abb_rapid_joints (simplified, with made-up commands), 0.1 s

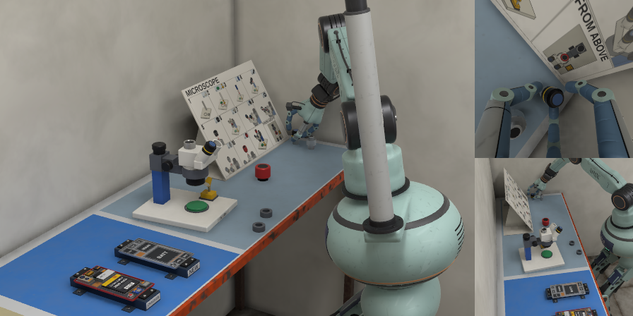R joints 70 58 73 64 37 -37, 304 -636 800, 52 -21 -83, 7 -96 29, 42, tips 0 -29 146, 25 15 147, -25 14 147. Torso joints 236. Base. Camera -305 1759 1683, 30 -88 -37, -95 -32 -1
MoveAbsJ [69.7,58.2,73.5,63.9,36.7,-36.9], v10, fine, tool0;
g_MoveTo 42.4;
Set_thumb [0.0,-29.0,146.4];
Set_index [25.5,14.8,146.6];
Set_middle [-25.3,14.5,146.8];
Set_torso [236.0];
Set_base [0.0,0.0,0.0];

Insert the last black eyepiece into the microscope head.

g_MoveTo 33.5;
Set_thumb [0.0,-24.0,146.4];
Set_index [21.5,11.8,146.6];
Set_middle [-20.3,11.5,146.8];
Set_base [-0.1,0.0,0.0];
